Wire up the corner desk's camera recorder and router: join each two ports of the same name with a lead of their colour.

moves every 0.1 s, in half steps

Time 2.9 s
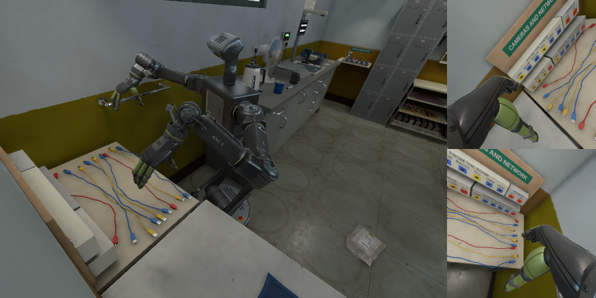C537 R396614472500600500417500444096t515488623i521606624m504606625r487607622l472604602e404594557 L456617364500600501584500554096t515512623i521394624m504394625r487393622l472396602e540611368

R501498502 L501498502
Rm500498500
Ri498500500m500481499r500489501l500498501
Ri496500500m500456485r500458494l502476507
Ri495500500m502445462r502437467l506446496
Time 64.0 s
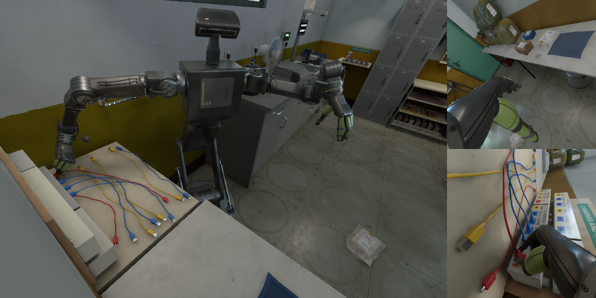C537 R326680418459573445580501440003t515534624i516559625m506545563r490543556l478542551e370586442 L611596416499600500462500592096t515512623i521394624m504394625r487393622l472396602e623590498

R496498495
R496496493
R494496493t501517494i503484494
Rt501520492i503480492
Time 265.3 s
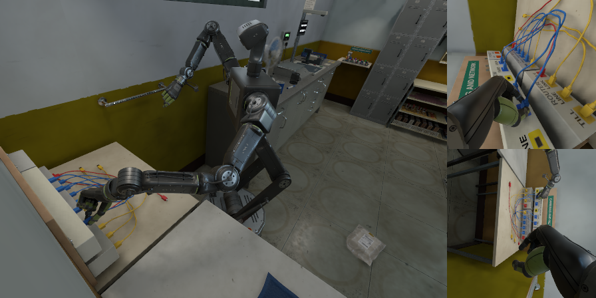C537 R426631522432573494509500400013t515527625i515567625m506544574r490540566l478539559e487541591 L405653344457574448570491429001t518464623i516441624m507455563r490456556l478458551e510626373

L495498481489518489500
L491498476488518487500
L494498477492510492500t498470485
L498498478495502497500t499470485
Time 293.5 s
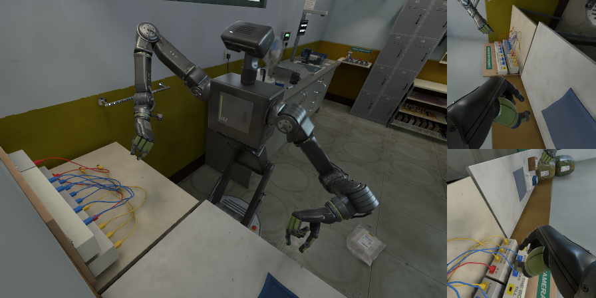C537 R425631403455573448576500435013t515527625i515567625m506544574r490540566l478539559e421541496 L565642324466573441587500451013t516472625i515434626m506456574r490459566l479461559e626642396

R499498502
R490494501496504501500
R473484501492510500500
R455472502486516502500
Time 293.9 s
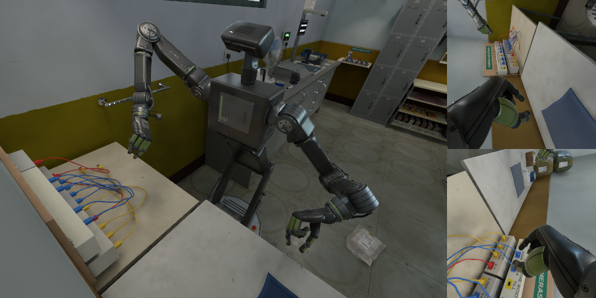C537 R421628403452571448572497431013t515527625i515567625m506544574r490540566l478539559e421541497 L565642324466573441587500451013t516472625i515434626m506456574r490459566l479461559e626642396

R436464508480522503500e500512544
R416456513476528505500e499520556
R401450524472534506500e503524563
R387446536469542507500e506528565
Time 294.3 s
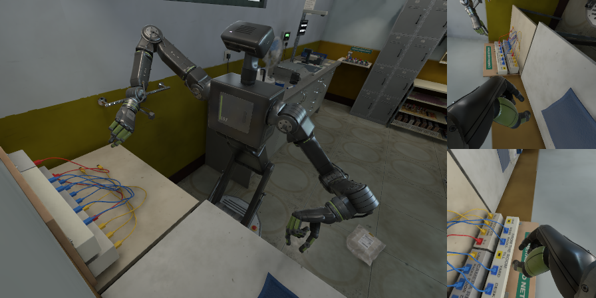C537 R401618407438559448555485418013t515527625i515567625m506544574r490540566l478539559e421545509 L565642324466573441587500451013t516472625i515434626m506456574r490459566l479461559e626642396

R379450549467548507500e506534565
R372460563469554507500e503544563
R375476579472558504500e503556562
R380494590475560501500e501562556
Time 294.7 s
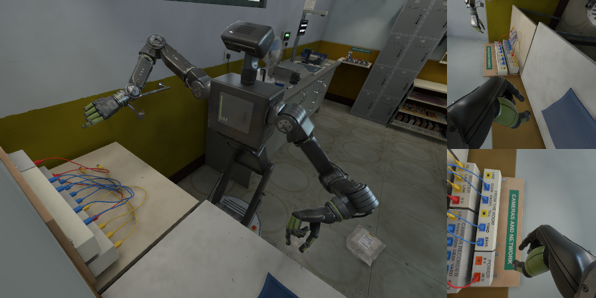C537 R373611422419547466519466408013t515527625i515567625m506544574r490540566l478539559e422556524 L565642325466573441587500451013t516472625i515434626m506456574r490459566l479461559e626642396

R391518593482560497500e496572547
R407542592490558493500e493576535
R428564583496554487500e490580524
R449580568501550481500e487580512
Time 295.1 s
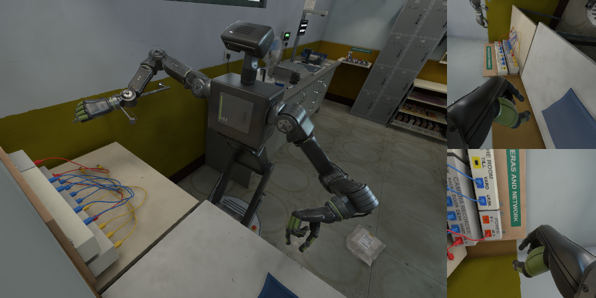C537 R354623442415553497478460411013t515527625i515567625m506544574r490540566l478539559e421572532 L565642325466573441587500451013t516472625i515434626m506456574r490459566l479461559e626642396

R471590552509542479500e482578497
R489594536514534475500e482572488
R503590520518526474500
R514584506520518474500
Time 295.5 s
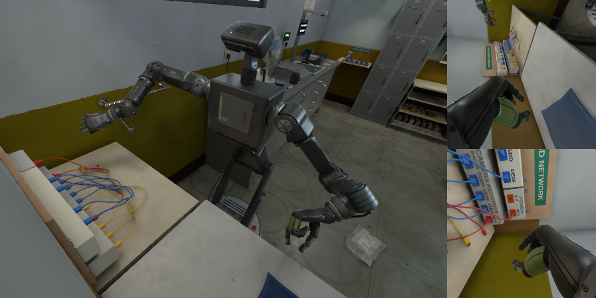C537 R353644449429566522452477416013t515527625i515567625m506544574r490540566l478539559e417588530 L565642325466573441587500451013t516472625i515434626m506456574r490459566l479461559e626642396

R520570497518514476500
R524558491517508479500e484538471
R523544492516504483500e486524471
R518530491513502488500e488512479
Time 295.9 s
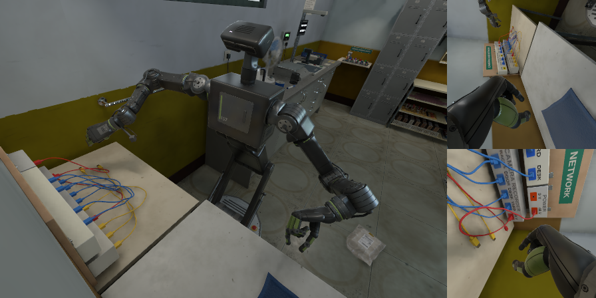C537 R358656448440572535445495416013t515527625i515567625m506544574r490540566l478539559e414596524 L565642325466573441587500451013t516472625i515434626m506456574r490459566l479461559e626641396

R515522494510500491500
R509510495505500495500
hold
hold
R500500500
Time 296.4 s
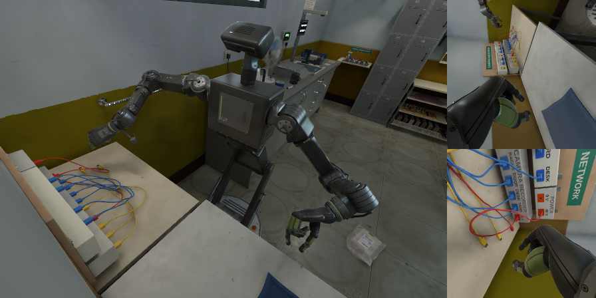C537 R360658447443573538445500416013t515527625i515567625m506544574r490540566l478539559e413597521 L565642325466573441587500451013t516472625i515434626m506456574r490459566l479461559e626642396

R499512496
R500528492
R498550486
R495564483
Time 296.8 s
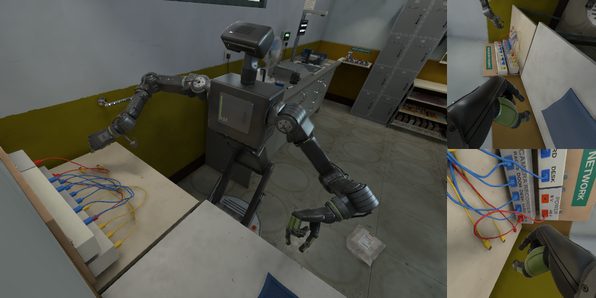C537 R359665445443573537445500416013t515527625i515567625m506544574r490540566l478539559e412601519 L565642325466573441587500451013t516472625i515434626m506456574r490459566l479461559e626642396

R496570487
R497566490
R499552496
R499536498
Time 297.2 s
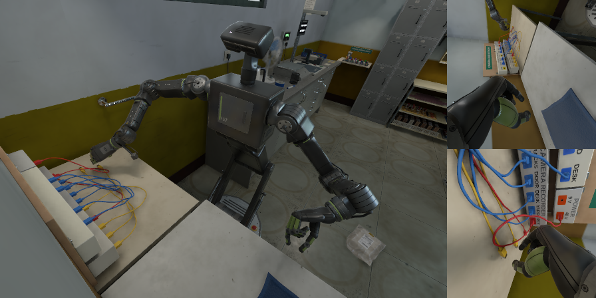C537 R359680443443573538445500416013t515527625i515567625m506544574r490540566l478539559e411608513 L565642324466573441587500451013t516472625i515434626m506456574r490459566l479461559e626642396

R500516500
hold
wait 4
R502498499
hold
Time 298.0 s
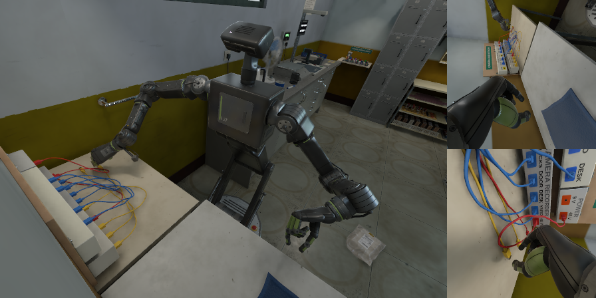C537 R359682442443573537445500416013t515527625i515567625m506544574r490540566l478539559e411610513 L565642325466573441587500451013t516472625i515434626m506456574r490459566l479461559e626642396

hold
R500498500
hold
R498500501
R488508508499498498500
R477518515499494498500
R476524517500494500500
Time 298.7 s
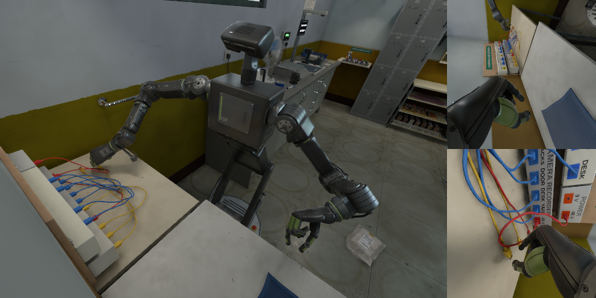C537 R356684444443574536447500415013t515527625i515567625m506544574r490540566l478539559e412610513 L565642324466573441587500451013t516472625i515434626m506456574r490459566l479461559e626642396

R480526512
R491524505500498500500
R500520500
R511510495
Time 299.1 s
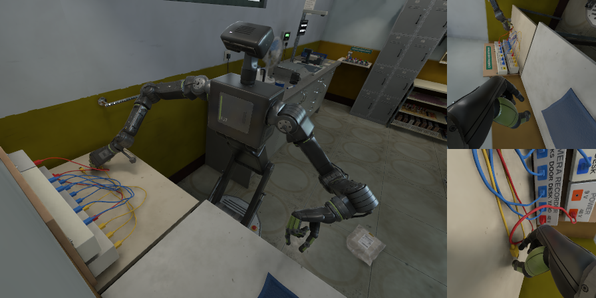C537 R353690445442573535448501414013t515527625i515567625m506544574r490540566l478539559e412612512 L565642325466573441587500451013t516472625i515434626m506456574r490459566l479461559e626642396

R518502491
R520502490
R516504491
R511502495i500499500
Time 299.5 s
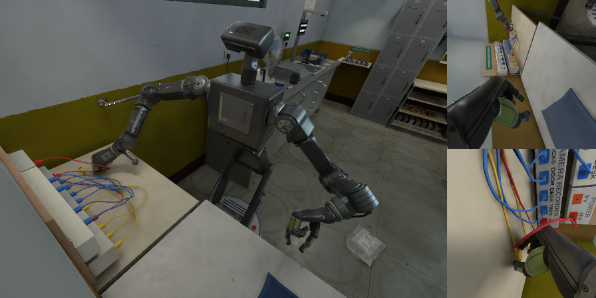C537 R357690443442573536448500414013t514527625i515567625m506544574r490540566l478539559e412613511 L565642325466573441587500451013t516472625i515434626m506456574r490459566l479461559e626642396

R505502496t501500499i500499500
hold
hold
R504500499t501504500i501495500
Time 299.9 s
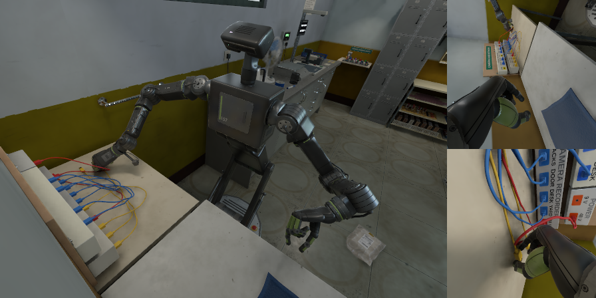C537 R357691443442573535448500414013t515527624i515566625m506544574r490540566l478539559e412613511 L565642325466573441587500451013t516472625i515434626m506456574r490459566l479461559e626642396

R505496496500502500500
Ri500494500
Rt500503500i500494500
Rt500503500i501495500
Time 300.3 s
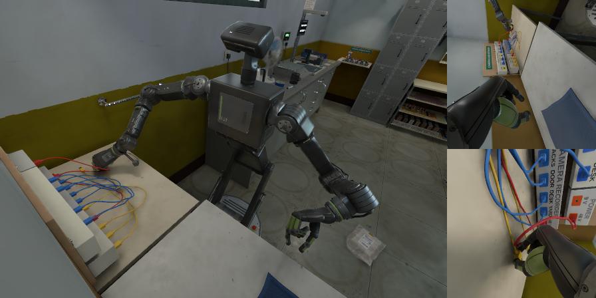C537 R358690442442573536447500415006t515531624i515560626m506544574r490540566l478539559e412614511 L565642324466573441587500451013t516472625i515434626m506456574r490459566l479461559e626642396

R501494502i501494500
R502480501t500506498i501491497
R508464506t502520493i504478491m500500497r500501498l501500498
R535460519500494500500t503526490i505473487r500500497
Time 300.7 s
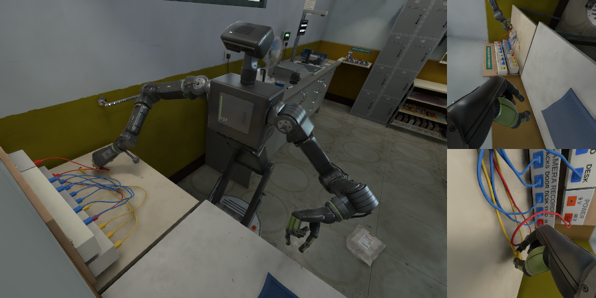C537 R359685443442573536448500415002t514533624i522556626m506544572r490541565l479539558e412611512 L565642324466573441587500451013t516472625i515434626m506456574r490459566l479461559e626642396

R562464537500486500500t502518495i501482493m500500497r500500497l501500497
R576468543500480500500t503517495m500500497r500500497
R579466538500478500500t505521493i501478491m500500497r500500497l501500498
R574460519499472498500t505525491i502475488m500500497r500500497l500500498
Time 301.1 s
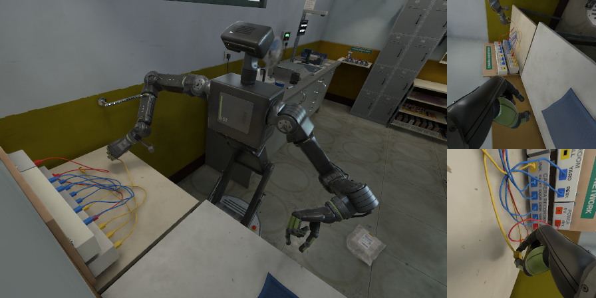C537 R375678451437573526462500407002t512533624i518557626m506544569r490540561l479539555e415600524 L565642325466573441587500451013t516472625i515434626m506456574r490459566l479461559e626642396

R563454495499468498500t505528489i503471486m500500497r500500497l500500498
R548450472500466500500t506531486i505469483m500500497l500500498
R538448456500466500500t507534484i507466480m500500497r500501497l500501498
R529446448502464499500t507531486i506469483m500500497l500501498
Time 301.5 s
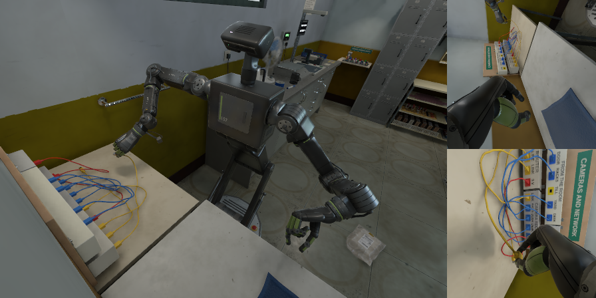C537 R385667443432573508487500401002t511533624i517556626m507544565r490541558l478540553e417591529 L565642325466573441587500451013t516472625i515434626m506456574r490459566l479461559e626642396

R525444447500464500500t506523491i504476489m500500497r500501498l500501498
R525446447500464500500t505516495i503484493m500501498r500501498l500501498
R524448445500464500500
R521450442499464498500t504519494i502482492r500502499l500501499
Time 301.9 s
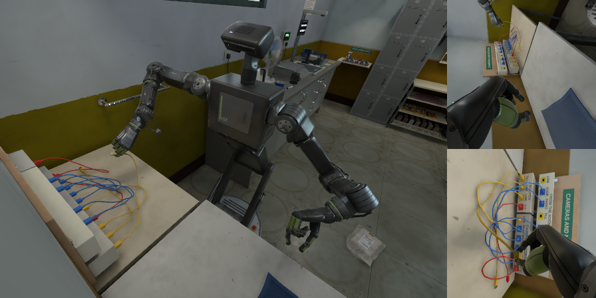C537 R391655431433573490515500401003t512533624i518557626m507545562r490542556l478541551e417589530 L565642325466573441587500451013t516472625i515434626m506456574r490459566l479461559e626642396

R518456437499464498500t504522492i502478490
R510464433500464500500t504519494i503482493
R505470428500466500500t504522492i504478491
R499478421500464500500t505525490i505475488e476538451
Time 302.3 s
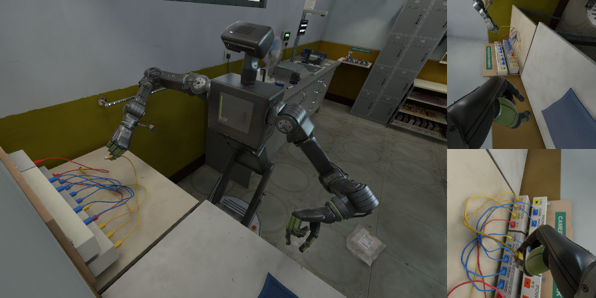C537 R393647414438574473540500408003t512533624i517556626m507545562r490543555l478542550e414594525 L565642325466573441587500451013t516472625i515434626m506456574r490459566l479461559e626642396

R493486415500464500500t504524491i504476489e473534439
R487488410500464500500t505525490i504475488e474538428
R487492410500464500500t506528489i506472486
R487498408500464500500t507531486i506469483
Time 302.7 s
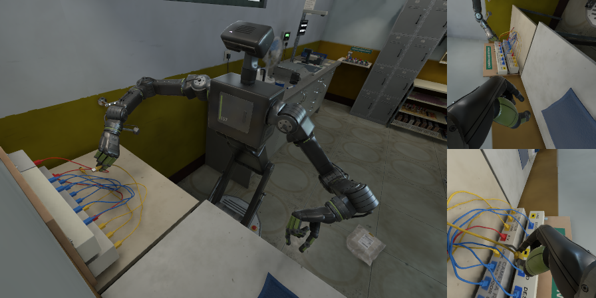C537 R391646394448574457563500423002t510533624i516556626m507545562r490543555l478542550e409603509 L565642324466573441587500451013t516472625i515434626m506456574r490459566l479461559e626642396

R483500409499464502500t507534485i506467481
R477514419499470502500
R471528435498478501500
R473530456498486501500t510531487i505470484
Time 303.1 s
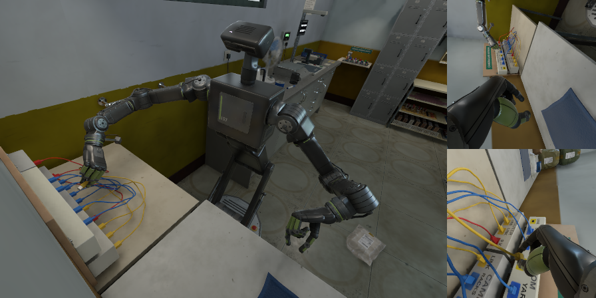C537 R386650376458573447578499437001t506534623i517555625m507545562r490543555l478542550e407611489 L565642324466573441587500451013t516472625i515434626m506456574r490459566l479461559e626642396

R480526474501492502500t511523492i503478490
R489512491501496502500t512517495i502484493
R498502499t512516496i501485494
hold
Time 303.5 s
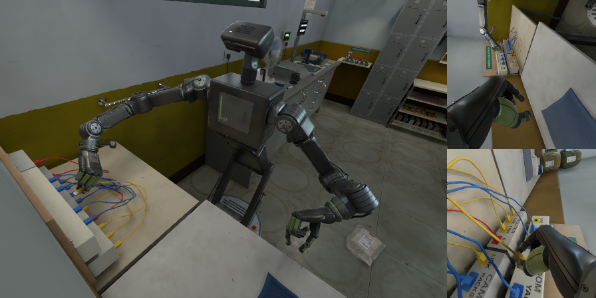C537 R385653374459573446580500439004t512532624i516556626m507545562r490543555l478542550e408614483 L565642324466573441587500451013t516472625i515434626m506456574r490459566l479461559e626642396

Rt507517495
hold
Rt502518494
hold
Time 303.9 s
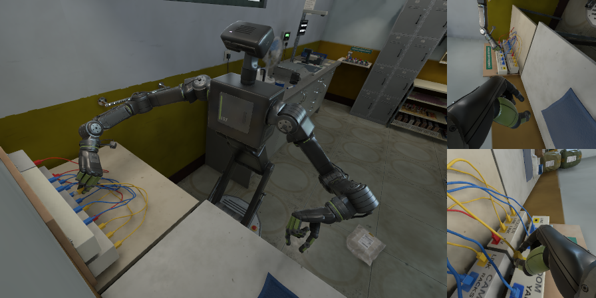C537 R385653374459573446580500439004t513532624i516557626m507545562r490543555l478542550e408614483 L565642324466573441587500451013t516472625i515434626m506456574r490459566l479461559e626642396

hold
R496494495501502496500
R494492485502502493500
R492492477504504493500t501517494i503483493
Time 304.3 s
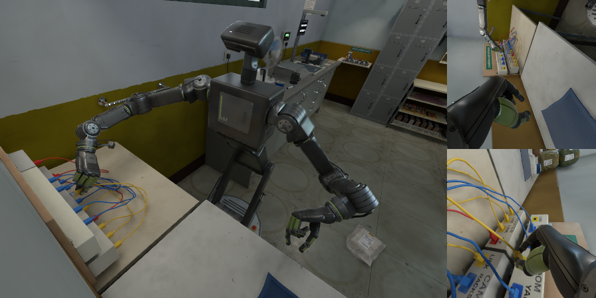C537 R384653371461575447579498438004t513532624i516557626m507545562r490543555l478542550e408614481 L565642324466573441587500451013t516472625i515434626m506456574r490459566l479461559e626642396

R491492476504504493500
R490492480503502495500
R492494486501502498500
R494496493
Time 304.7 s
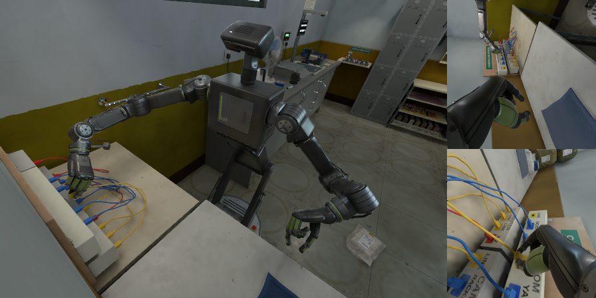C537 R382652367462578450577497437003t510532624i516556626m507545562r490543555l478542550e409613474 L565642324466573441587500451013t516472625i515434626m506456574r490459566l479461559e626642396

R498498499500500500500
R501498502
hold
hold
hold
